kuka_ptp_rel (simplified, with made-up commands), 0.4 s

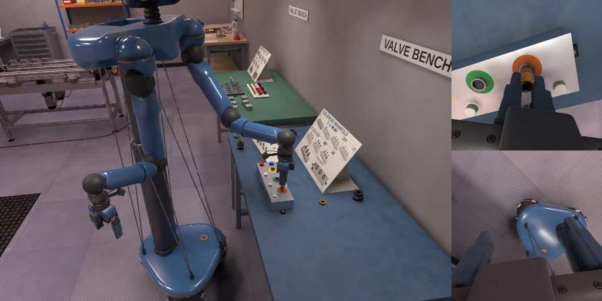R joints 97 -7 120 0 -113 0, 43 -514 114, 0 0 -100, -99 12 0, 94. L joints -21 36 60 0 -96 21, 607 13 115, 0 0 -100, 0 -100 0, 17. Torso joints 806. Base. Camera 798 -1105 959, -33 79 -52, 93 37 -3

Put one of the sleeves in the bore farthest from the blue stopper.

L: PTP_REL {A1 0.01, A2 0.32, A3 -5.11, A4 0.01, A5 4.80, A6 -0.01}
L: GRIP(0.0)
